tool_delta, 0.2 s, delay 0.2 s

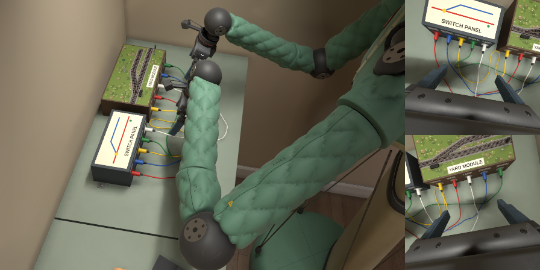R 44 1007 1150, -35 93 5, 14 0 99, 110. L 5 1007 899, -36 93 5, 14 0 99, 110. Camera 1174, 7 77 64, 100 -8 0

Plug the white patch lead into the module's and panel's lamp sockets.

R496500497500500500500 L497498497500500500500
